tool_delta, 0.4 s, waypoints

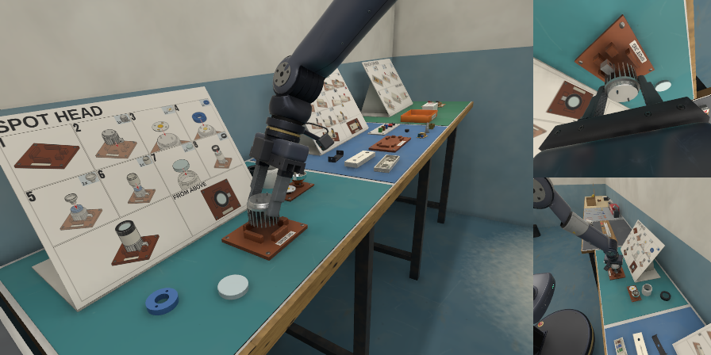R -26 241 515, -34 92 -20, 52 1 -85, 57. Base. Camera 308, -3 35 94, 100 8 0

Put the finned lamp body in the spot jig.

R504499508499500500490 B500500500
